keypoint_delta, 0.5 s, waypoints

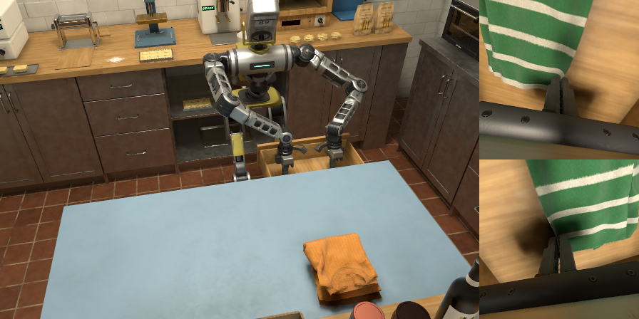R 181 1239 1445, 3 99 -16, 18 -16 -97, 5. L 405 1240 1486, 3 99 -15, -18 16 97, 2. Base. Camera 1932, -2 62 79, 100 2 0

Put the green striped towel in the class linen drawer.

R501474494500500496499502505 L502473496501500495499501503 B500500500
